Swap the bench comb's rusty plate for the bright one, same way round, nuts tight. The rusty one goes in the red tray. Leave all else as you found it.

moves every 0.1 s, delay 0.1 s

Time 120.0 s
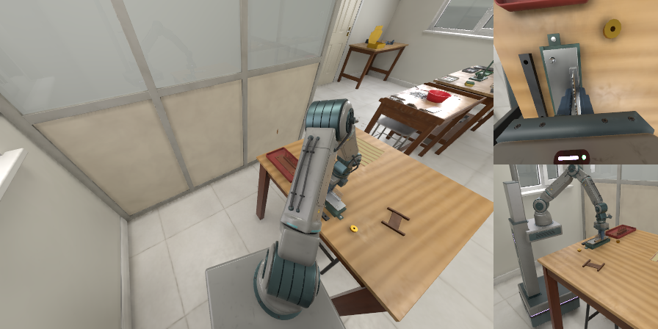C545 R604675376500600500588500548014e549555344

R500502499
R500507499
R500508499
R500506500
hold
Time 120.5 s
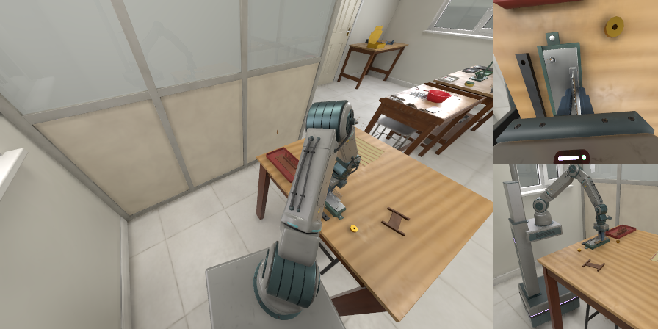C545 R604677375500600500588500548014e550556345

hold
hold
R499501500499500500514
hold
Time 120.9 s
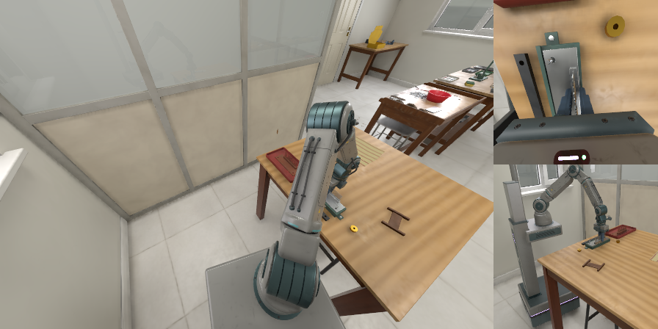C545 R604678376500600501588500548014e550557345

hold
hold
hold
hold
R500493500
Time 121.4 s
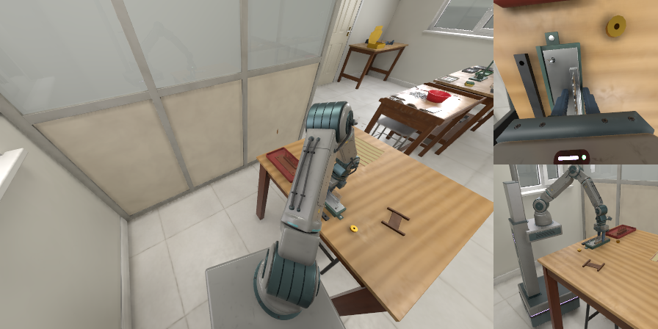C545 R604678376500600500588500548028e550557345

R500484500
R500471500
R498463498
R487464493
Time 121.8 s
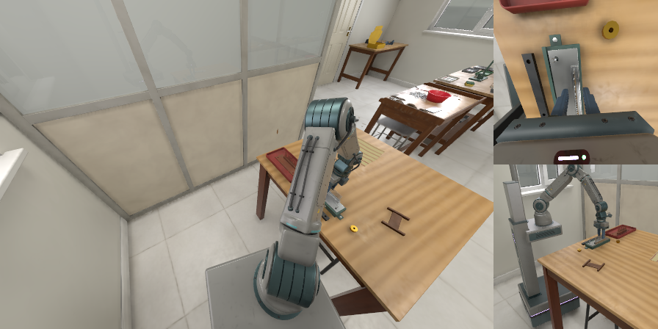C545 R604668376500600500588500548028e547552342

R474473487500500500508
R461487481
R457499479
R462510482
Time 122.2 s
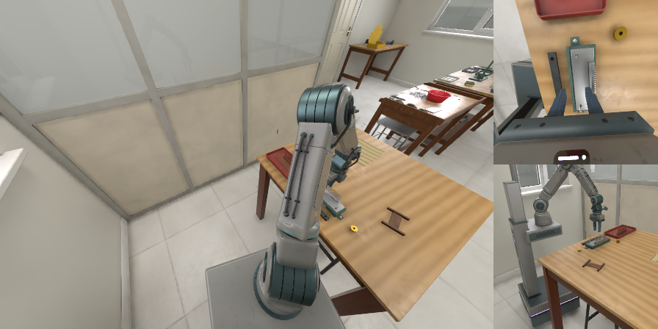C545 R590662369500600500588500548036e537542334

R473517487
R484523492
R491525495
R496523498
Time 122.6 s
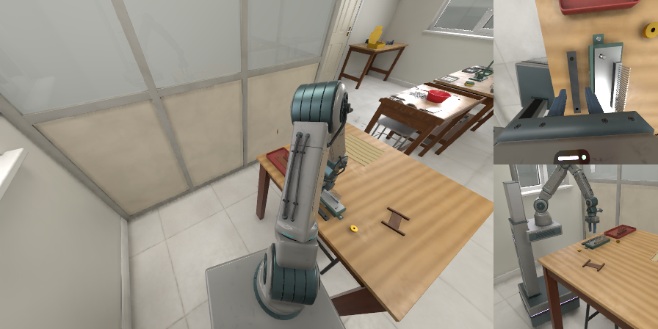C545 R582670365500600500588500548036e536542335

R499518499
R500510500
R500503500
hold
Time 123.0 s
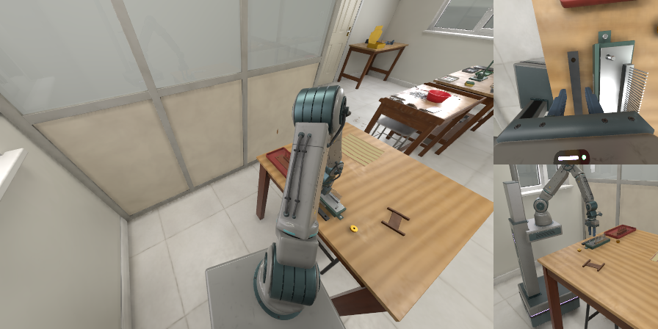C545 R581675365500600500588500548036e538545338

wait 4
R500506500
R500513500
R500519499
R501521499
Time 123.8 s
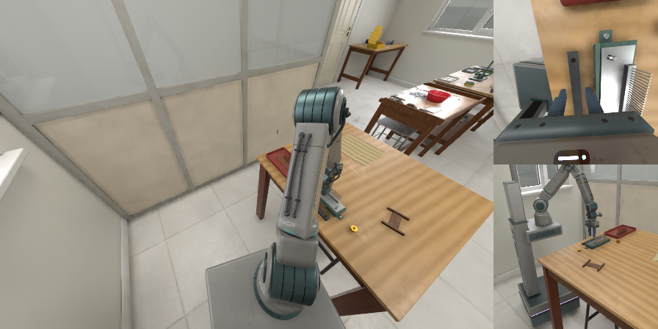C545 R581677365500600500588500548036e539546339

R500519499
R500513500
R499506501
R500502500
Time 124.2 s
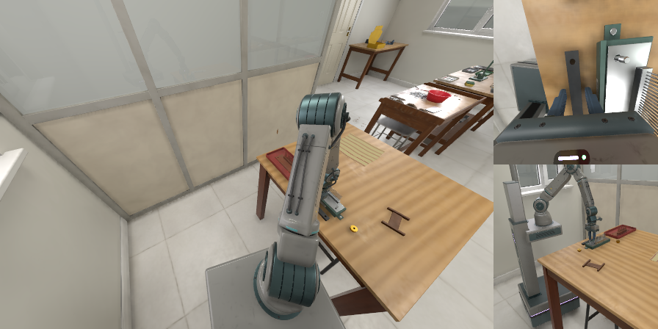C545 R581685364500600500588500548036e542551342

hold
hold
hold
R500499500500500500464
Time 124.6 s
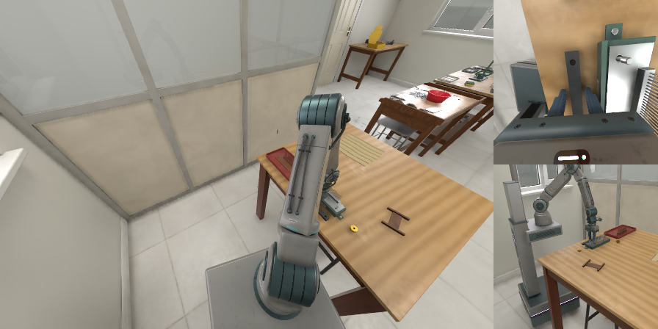C545 R581685364500600500588500548036e543551342

hold
hold
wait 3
R500493500
R500485500
